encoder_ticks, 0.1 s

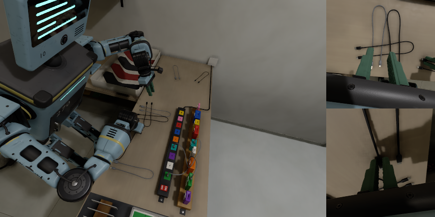R joints 100 19 -85 106 71 -74 3, 436 41 21, 4 33 -94, -99 12 1, 9. L joints 123 57 -83 128 81 -90 -115, 465 229 170, 31 -2 -95, -10 -100 -1, 26. Torso joints 379. Base. Camera 639 -422 767, -10 67 -73, 97 24 9
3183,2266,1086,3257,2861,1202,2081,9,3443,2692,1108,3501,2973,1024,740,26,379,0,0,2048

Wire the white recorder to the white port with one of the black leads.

3224,2261,1089,3252,2917,1172,2037,0,3443,2692,1108,3501,2972,1025,740,26,379,0,0,2048
